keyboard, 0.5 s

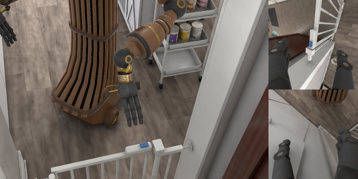R -596 1238 1383, 0 100 0, 87 0 -49, 126, tips 0 -75 145, 23 74 147, 0 74 147, -23 74 147. L 45 1191 885, 16 83 -54, -23 56 79, 126, tips 0 76 145, 23 -74 147, 0 -74 147, -23 -74 147. Camera 2075, 4 76 65, 100 -5 0

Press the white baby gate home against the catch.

esc
